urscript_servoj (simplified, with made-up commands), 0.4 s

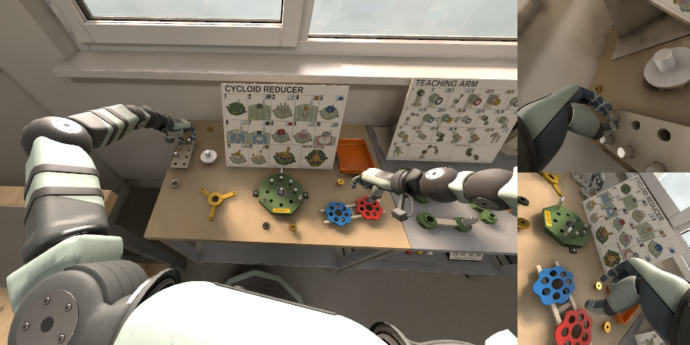R joints 146 38 2 122 -3 -5 -71, 453 -225 121, 0 0 -100, 71 71 1, 26, tips 13 12 105, 12 66 105, 5 36 62, -9 34 56. L joints 103 48 32 60 7 -28 -76, 610 418 39, 0 0 -100, -90 43 0, 20, tips 12 -23 104, 20 -55 106, 5 -55 105, -8 -33 55. Torso joints 645. Base. Head 12 56. Camera 124 16 635, 54 12 -83, 21 -98 0
right: servoj([2.5548, 0.6644, 0.0265, 2.1325, -0.0577, -0.0800, -1.2316])
right: rq_move(172)
right: set_thumb([0.013, 0.012, 0.105])
right: set_index([0.012, 0.066, 0.105])
right: set_middle([0.005, 0.036, 0.062])
right: set_ring([-0.009, 0.034, 0.056])
left: servoj([1.8048, 0.8367, 0.5585, 1.0419, 0.1272, -0.4874, -1.3198])
left: rq_move(193)
left: set_thumb([0.012, -0.023, 0.104])
left: set_index([0.020, -0.055, 0.106])
left: set_middle([0.005, -0.055, 0.105])
left: set_ring([-0.008, -0.033, 0.055])
set_torso([0.645])
set_base([0.000, 0.000, 0.0000])
set_head([0.2130, 0.9812])

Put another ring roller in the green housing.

right: rq_move(171)
right: set_thumb([0.013, 0.011, 0.105])
left: servoj([1.8053, 0.8368, 0.5581, 1.0429, 0.1277, -0.4870, -1.3199])
left: rq_move(234)
left: set_thumb([0.012, -0.029, 0.104])
left: set_index([0.020, -0.046, 0.106])
left: set_middle([0.005, -0.048, 0.105])
